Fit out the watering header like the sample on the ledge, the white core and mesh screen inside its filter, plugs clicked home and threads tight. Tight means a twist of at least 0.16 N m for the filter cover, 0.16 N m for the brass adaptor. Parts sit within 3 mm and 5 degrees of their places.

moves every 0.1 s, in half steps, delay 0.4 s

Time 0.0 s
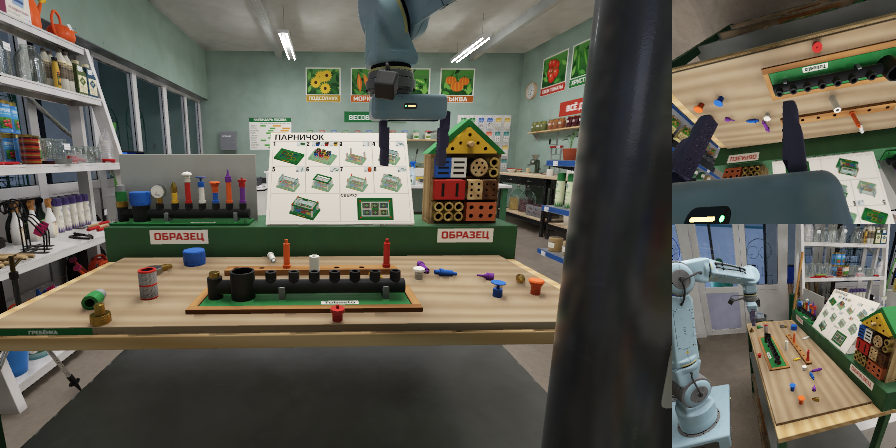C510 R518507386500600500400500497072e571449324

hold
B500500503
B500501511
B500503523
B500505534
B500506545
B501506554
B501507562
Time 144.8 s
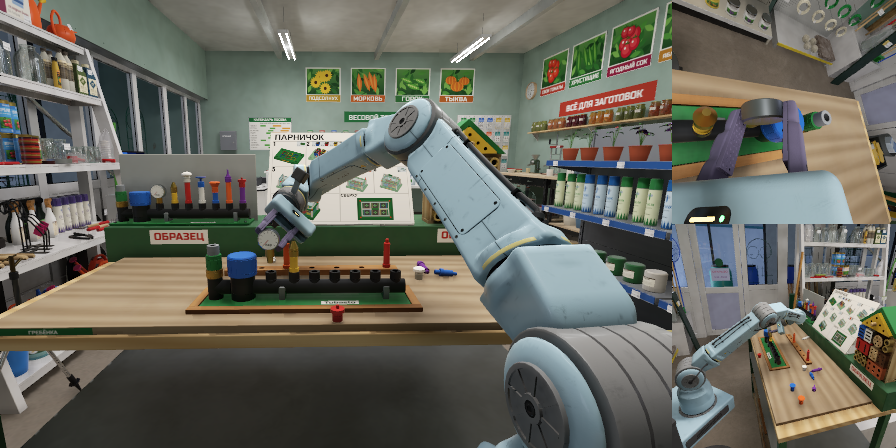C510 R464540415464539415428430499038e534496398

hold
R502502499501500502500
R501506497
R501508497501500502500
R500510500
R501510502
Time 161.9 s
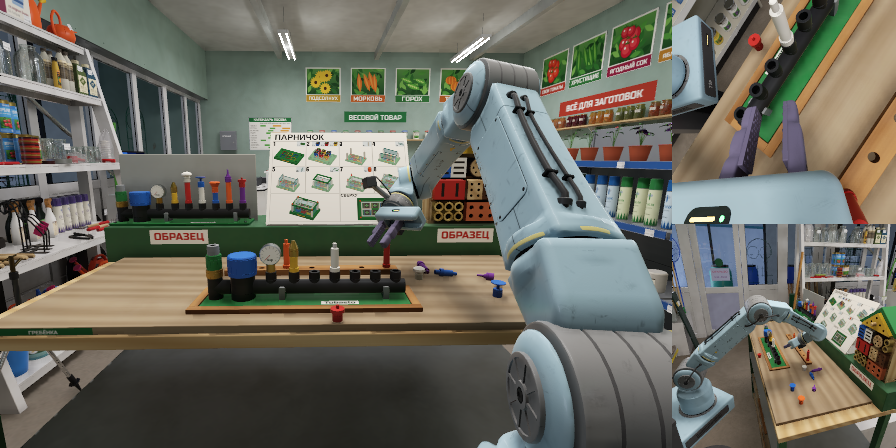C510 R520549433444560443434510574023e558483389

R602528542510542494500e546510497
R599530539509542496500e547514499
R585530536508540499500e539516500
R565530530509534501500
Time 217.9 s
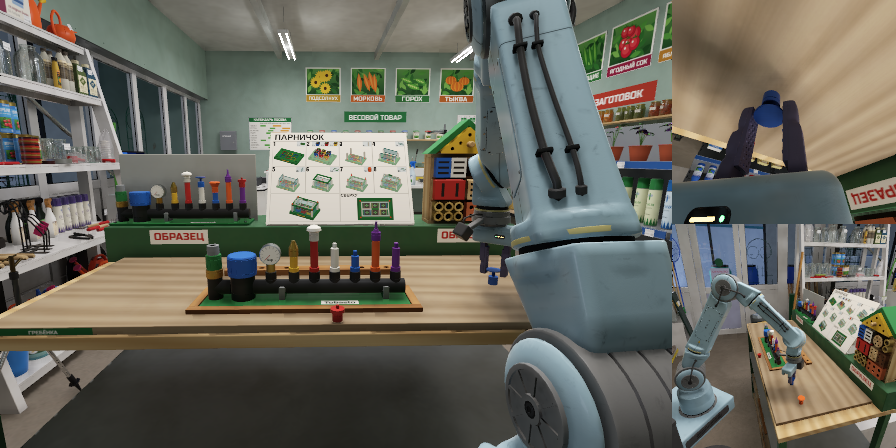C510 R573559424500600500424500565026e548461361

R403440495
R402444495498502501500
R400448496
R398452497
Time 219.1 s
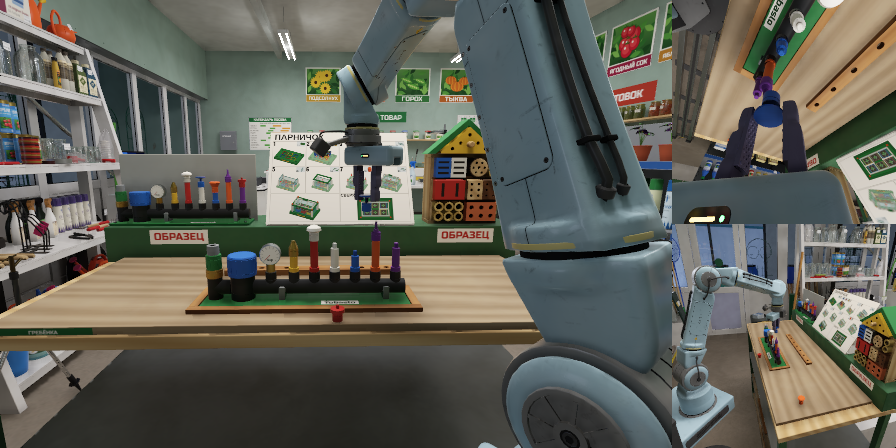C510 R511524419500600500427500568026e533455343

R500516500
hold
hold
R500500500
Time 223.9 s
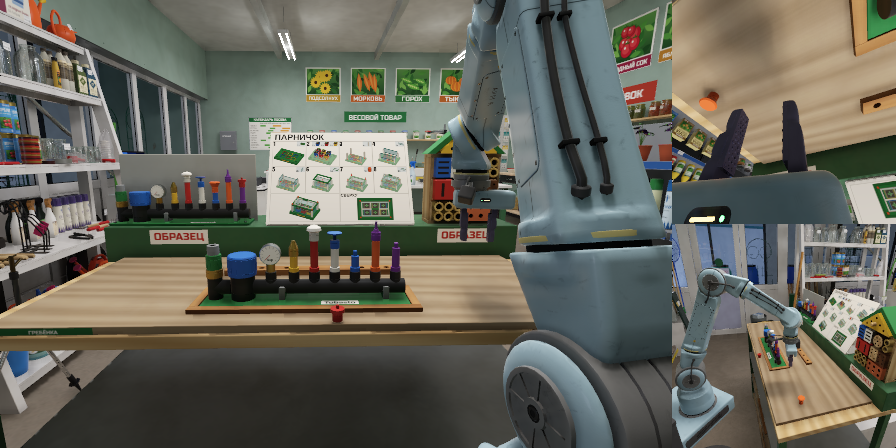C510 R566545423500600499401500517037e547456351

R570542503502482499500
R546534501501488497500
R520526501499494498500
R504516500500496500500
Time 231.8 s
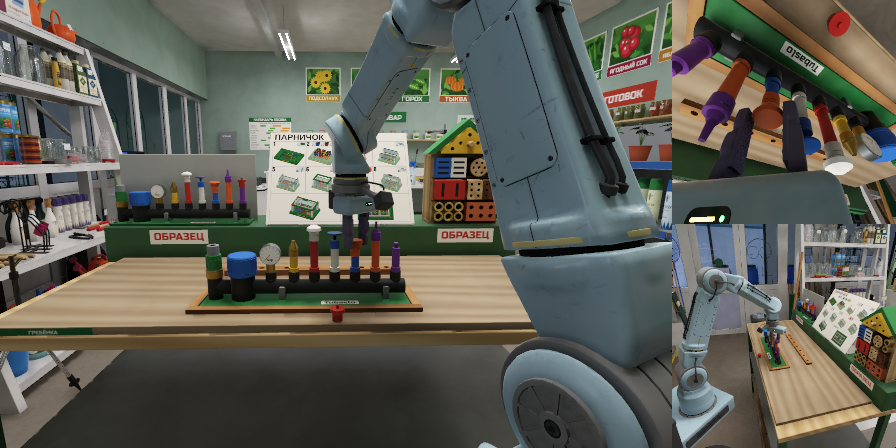C510 R506546414501600500431500427031e535456347

R475476437500502500500
R470508424501504502500
R472540429501506502500
R478566444500506500500
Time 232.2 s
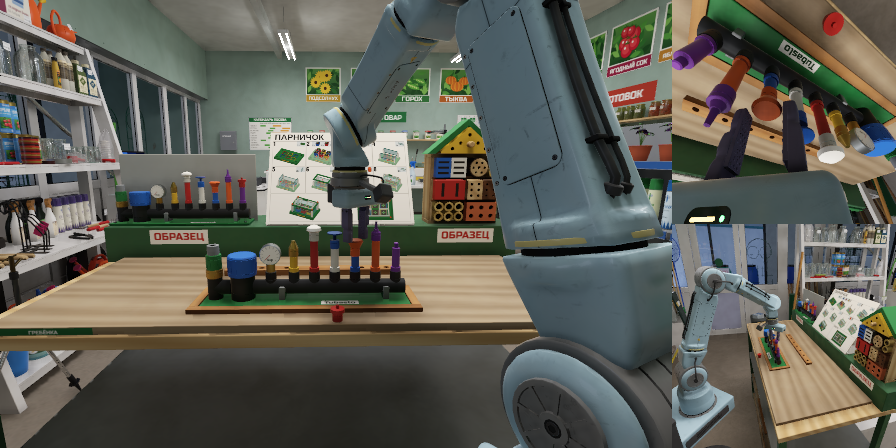C510 R505541413501600500431500427031e536456345

R484580459500504500500
R491580478500504500500
R496568489
R499550496
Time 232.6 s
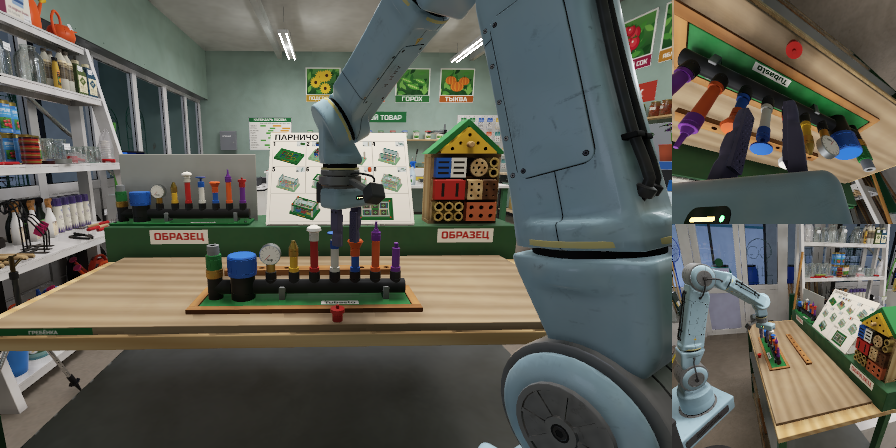C510 R500543398500600500429500430031e538453336

R500530500
R500516500
hold
hold
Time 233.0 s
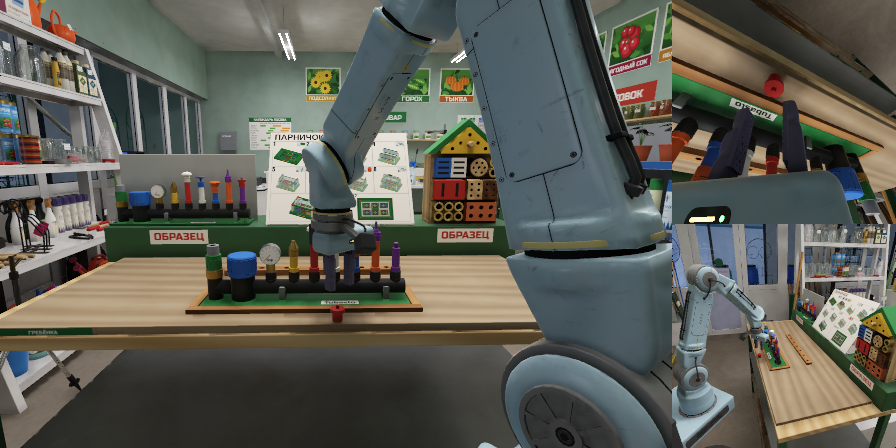C510 R497559392500600500427500432031e533455341

hold
R496508501500502500500
R494518502
R496524501
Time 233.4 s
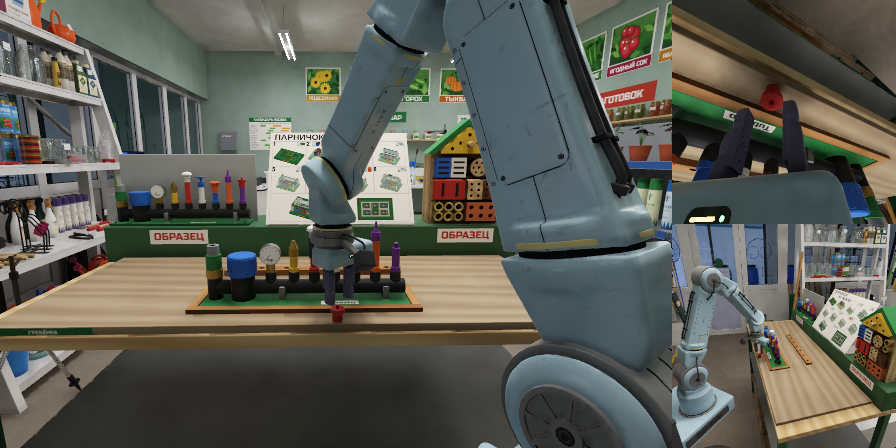C510 R497564392500600500427500432031e531456343

R500524500
R502520499
R500514500
R503506503
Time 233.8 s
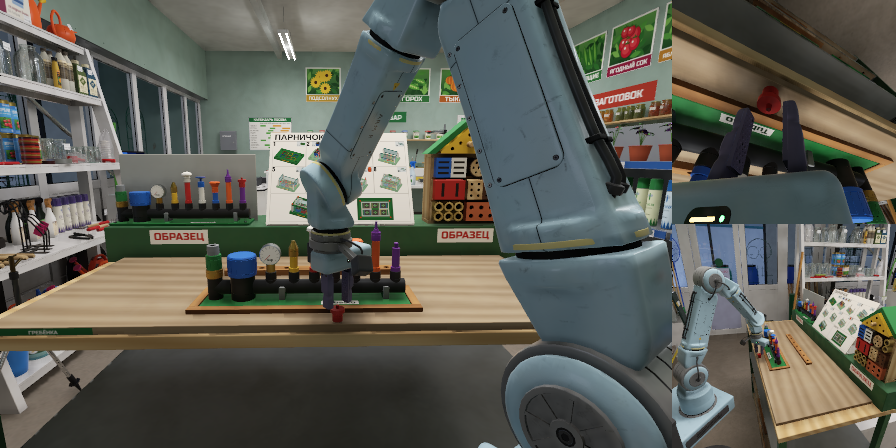C510 R496566392500600500426500432031e530456344

R504502505
R503500503
hold
R500498500500500500481
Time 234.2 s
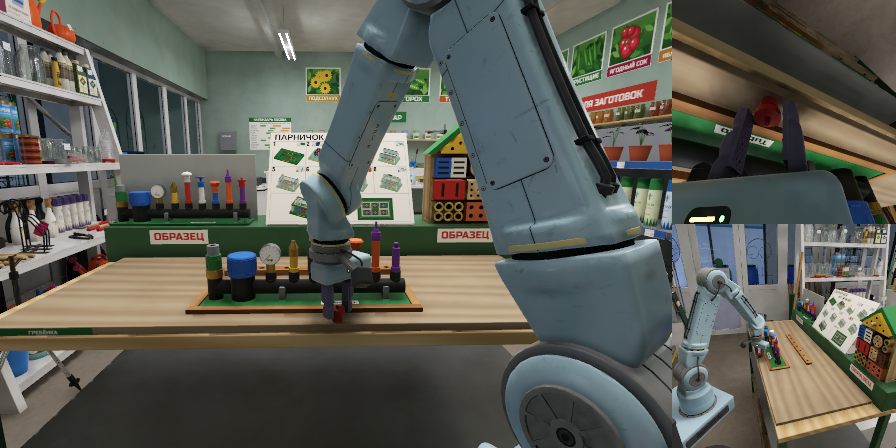C510 R496570392500600500426500432031e528458347

R500500500
hold
hold
hold
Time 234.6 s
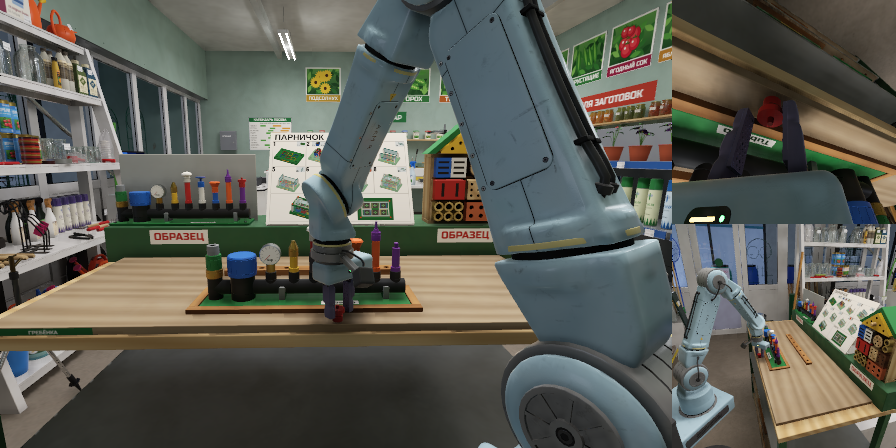C510 R497570393500600500426500432031e528458347

hold
hold
hold
R500478500
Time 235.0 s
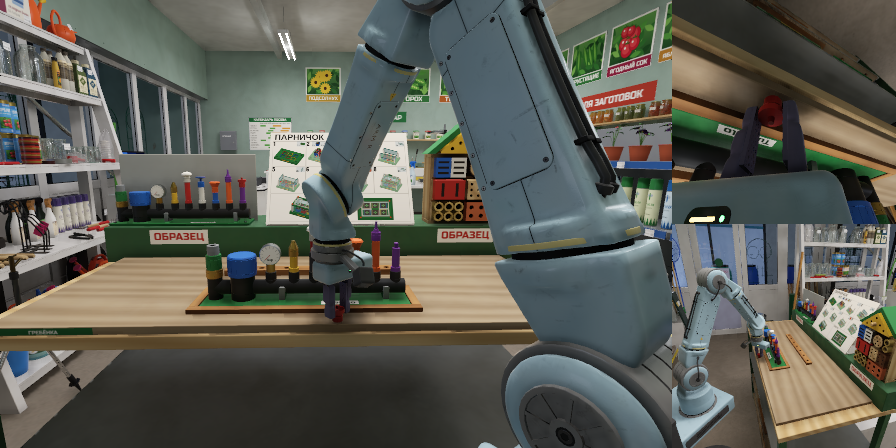C510 R497570393500600500426500432022e528458347

R500454500
R505428502500498500500
R509410507
R518400512498496501500
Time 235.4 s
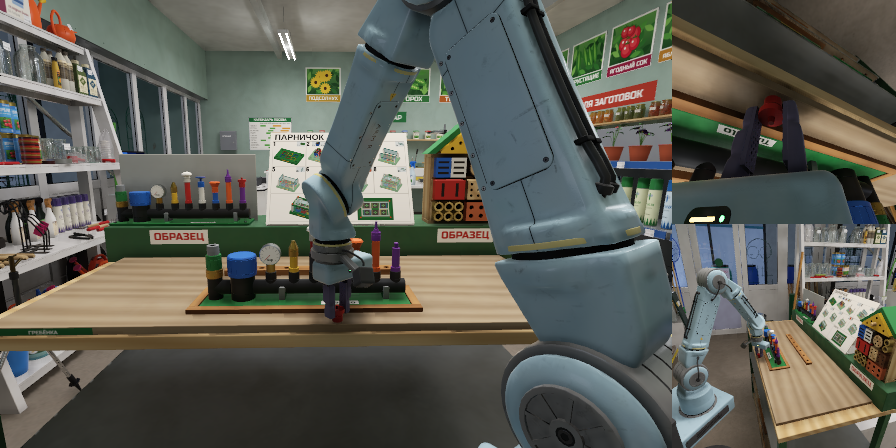C510 R497570393500600500426500432022e528458347

R525402520
R535410529500496500500
R545418534500496500500
R558428544500496500500
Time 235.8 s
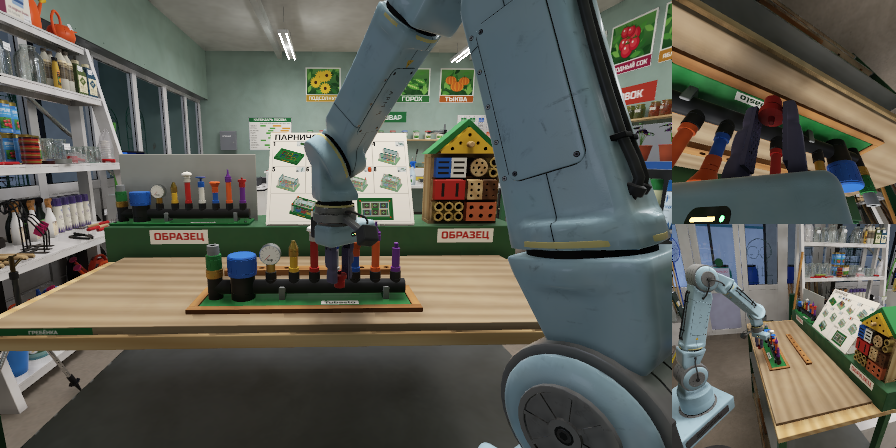C510 R499552394500600501427500431022e535454339

R568446553
R574482557500498500500
R576512556
R555540543500498500500
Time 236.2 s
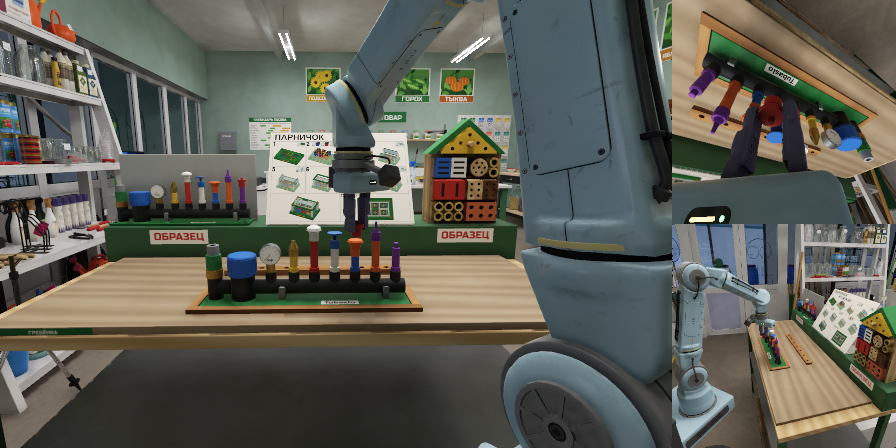C510 R507532401499600500429500429022e541452332

R534554526
R513550512
R505534502
R500516500
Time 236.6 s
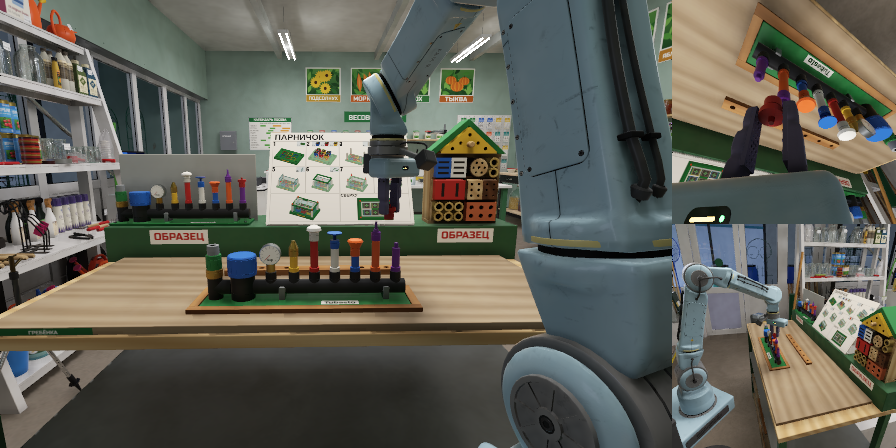C510 R523530413499600500431500428022e543452336

hold
hold
R499500498
hold
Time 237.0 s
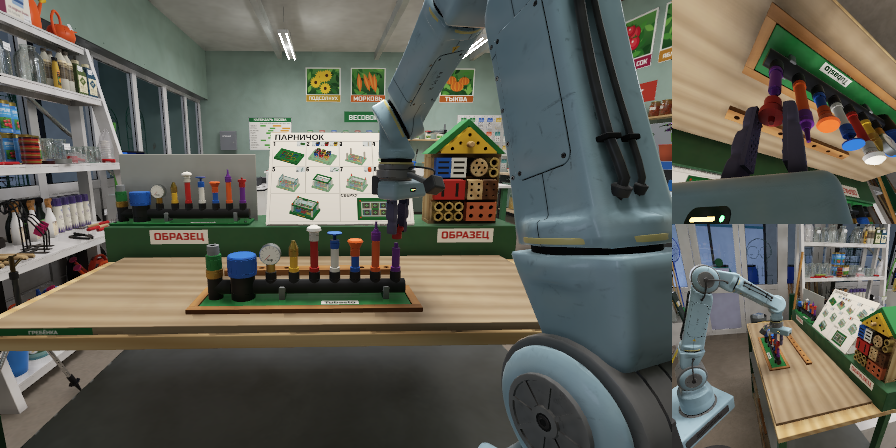C510 R526539415499600500431500428022e542454342

R499502498497500499500
R499506498
R500510500499500498500
R500510500
R500510500
R499512498
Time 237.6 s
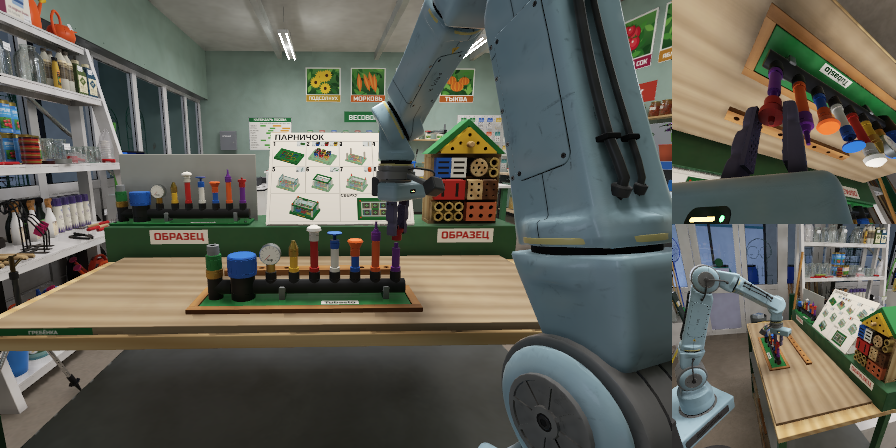C510 R526540415500600500431499428022e542454342

R499514498
R499518498
R499520498
R499522498
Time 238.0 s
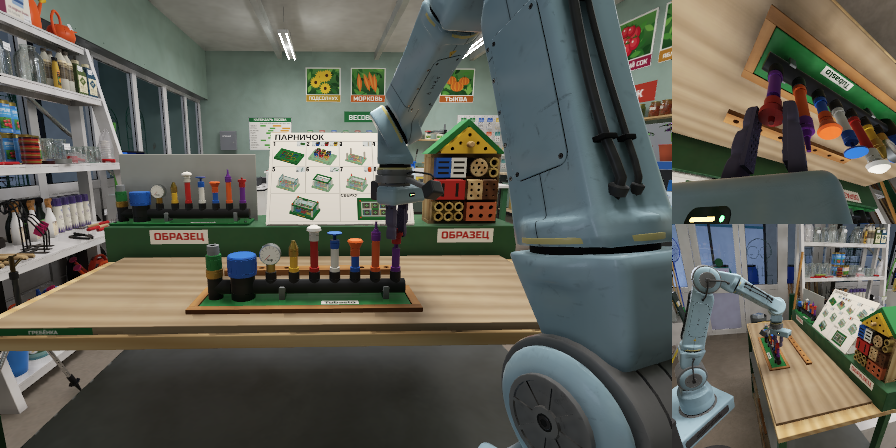C510 R526541415501600499431500428022e541454343

R499526498
R499526498
hold
R499518498
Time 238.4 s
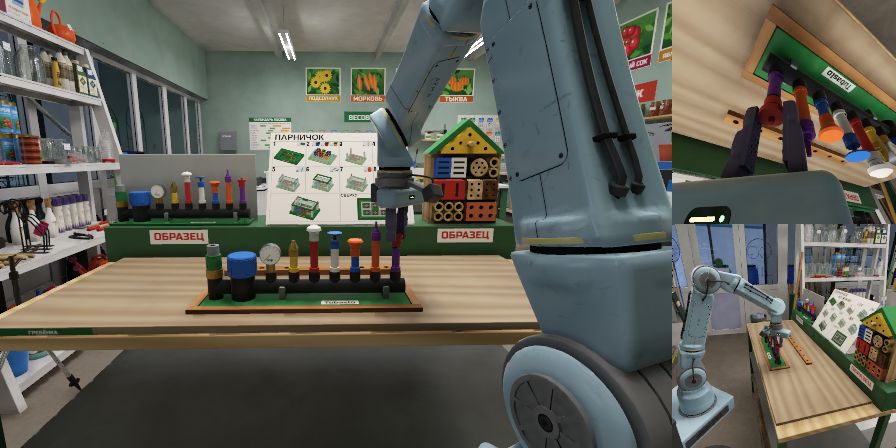C510 R526543415501600501431501428022e541454344

R499514498
R499510498
R499504498
R499500498
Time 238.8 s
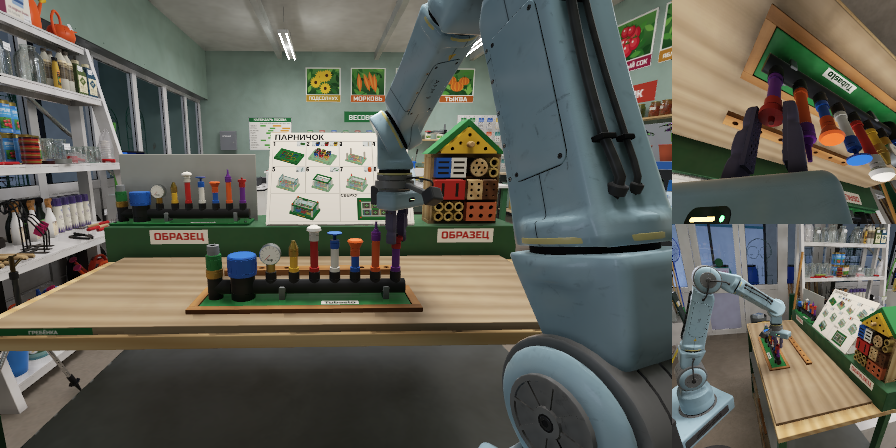C510 R526544415501600501431501428022e541454344

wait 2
R499500498498500501510
R499500496499500498507
R497500497
R497496497500500500500
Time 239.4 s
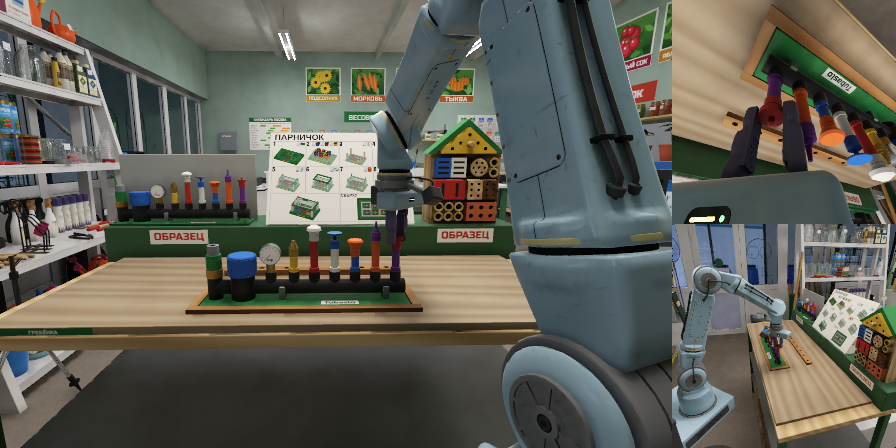C510 R526544415501600500431500428022e541455344

R497480499
R499458496
R503436486
R506418472
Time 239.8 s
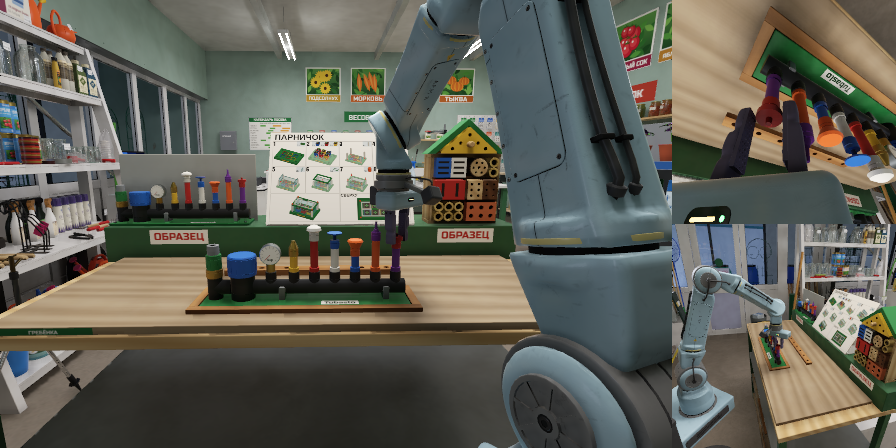C510 R525544414502600500431501428029e541454344

R509412462
R509416458498500501540
R511428457499500503540
R511444461501500502540
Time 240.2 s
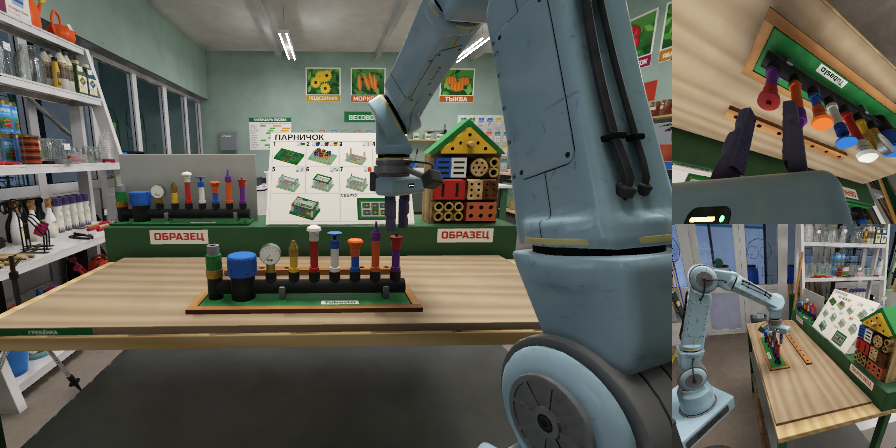C510 R525535413501600499431500428029e543453339

R506474472500500500500
R502500484
R502508493
R501504497
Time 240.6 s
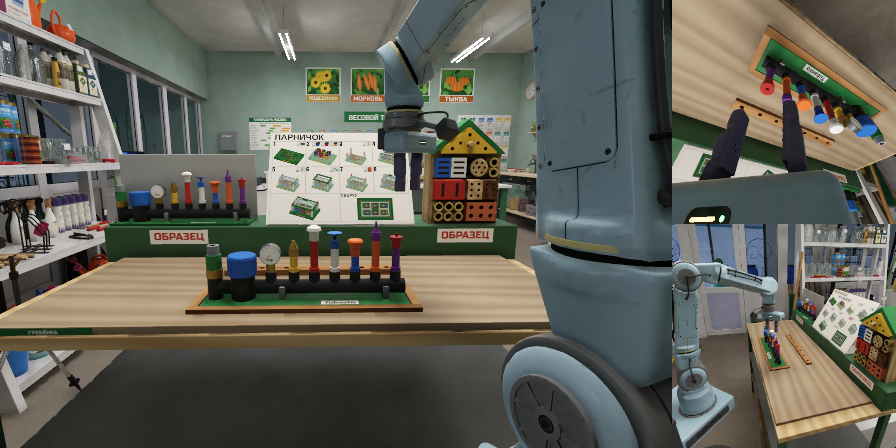C510 R527517404500600500431500428043e547450326

hold
hold
hold
hold
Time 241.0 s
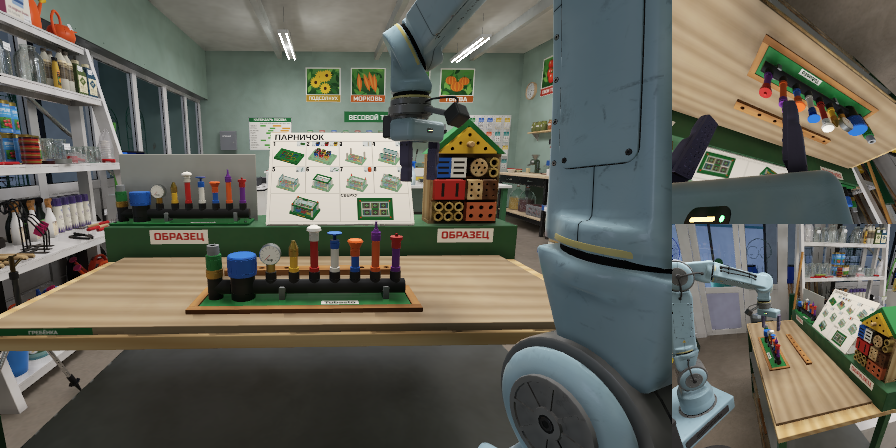C510 R528514400500600500431500428072e549450321

hold
hold
hold
hold
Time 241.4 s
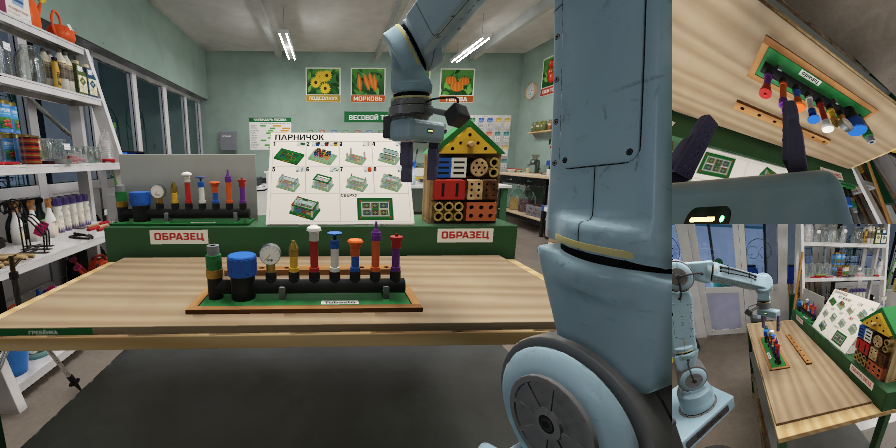C510 R529514400500600500431500428072e549450322

hold
hold
hold
hold
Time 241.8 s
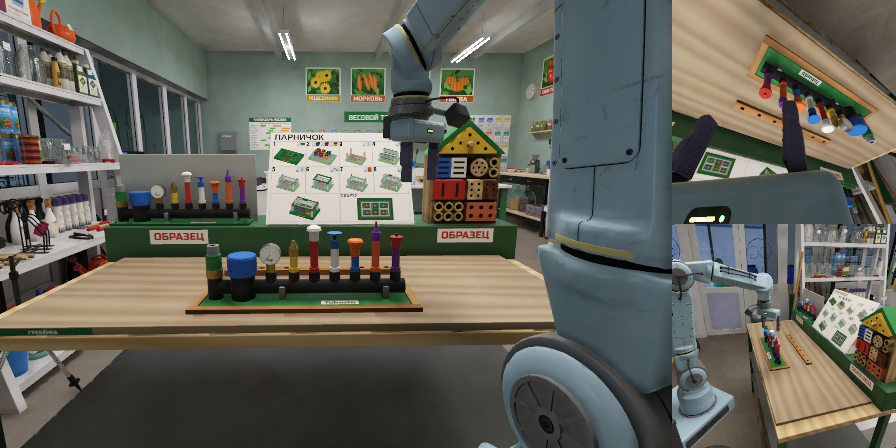C510 R529514400500600500431500428072e549450322

hold
hold
hold
hold
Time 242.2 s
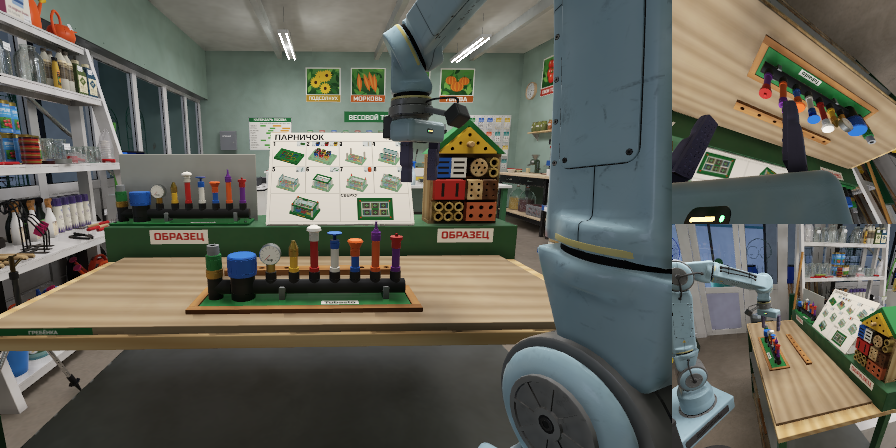C510 R529514400500600500431500428072e549450322

done
